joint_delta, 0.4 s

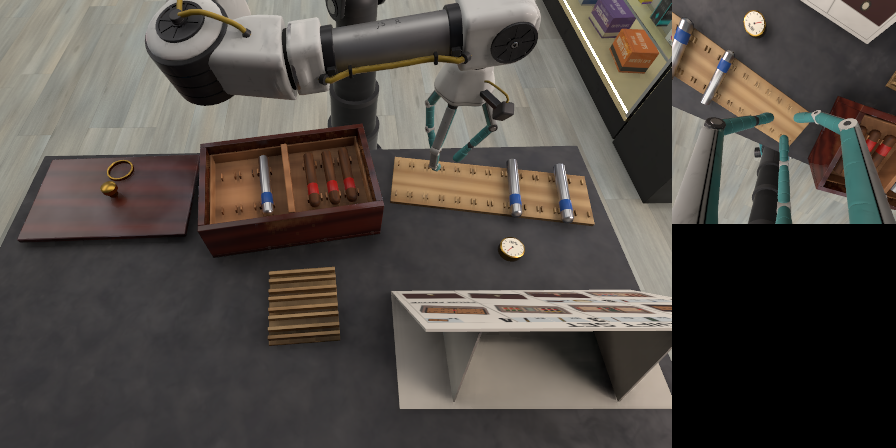R joints 71 44 -72 106 -102 98 4, 463 -127 988, 0 1 -100, -58 -82 -1, 35, tips 0 -24 200, 20 12 199, -20 12 199. Torso joints 437. Base. Camera 775 -543 1541, -45 27 -85, 54 84 -2

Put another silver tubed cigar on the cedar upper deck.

R521327480333464497540499t500500500i500500500m500500500 B500500500
